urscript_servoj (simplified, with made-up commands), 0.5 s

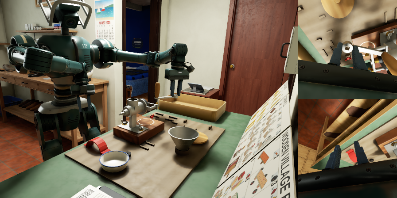R joints 91 6 -105 135 -111 97 -31, 259 -27 126, 34 -12 -93, 33 94 0, 33. L joints 82 40 -67 69 -101 105 4, 565 301 218, -2 -1 -100, -38 -92 2, 25. Torso joints 468. Base. Camera 1147 -465 450, -68 68 -27, 70 71 3
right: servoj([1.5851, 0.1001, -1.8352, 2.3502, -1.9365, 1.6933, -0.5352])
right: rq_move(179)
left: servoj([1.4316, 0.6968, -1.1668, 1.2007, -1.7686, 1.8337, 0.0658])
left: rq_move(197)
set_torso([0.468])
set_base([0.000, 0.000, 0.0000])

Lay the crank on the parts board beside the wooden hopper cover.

right: servoj([1.5850, 0.0991, -1.8352, 2.3496, -1.9356, 1.6938, -0.5351])
left: servoj([1.2393, 0.6043, -1.2038, 1.0731, -1.8571, 1.6076, 0.4890])
left: rq_move(255)
set_base([0.000, 0.000, 0.0002])
